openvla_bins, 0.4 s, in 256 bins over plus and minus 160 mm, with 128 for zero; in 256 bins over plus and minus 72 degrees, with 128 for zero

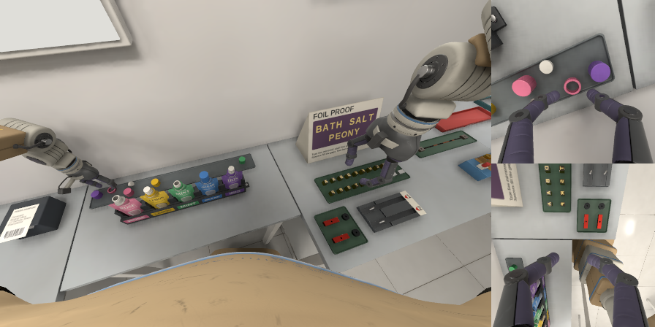R 278 17 407, 0 57 82, 26 79 -55, 41, tips 0 -29 146, 0 28 147. L -567 91 662, -1 54 84, -100 -7 3, 39, tips 0 29 146, 0 -27 147. Base. Head 0 55. Camera 643, 0 -57 -82

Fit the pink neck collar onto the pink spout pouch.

128 128 128 128 128 128 82 128 128 128 128 128 128 128 138 144 128 128 128 80 128 128 128 128 128 128 128 128 128 128 128
